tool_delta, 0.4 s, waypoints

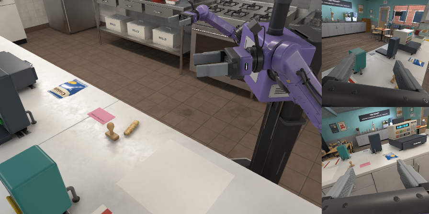R 78 408 1435, -81 7 -58, -58 3 82, 94. L 96 279 588, -99 10 2, 3 11 99, 86. Camera 1595, -1 58 82, 100 2 0

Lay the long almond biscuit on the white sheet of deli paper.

R500501500 L423592582531467469492
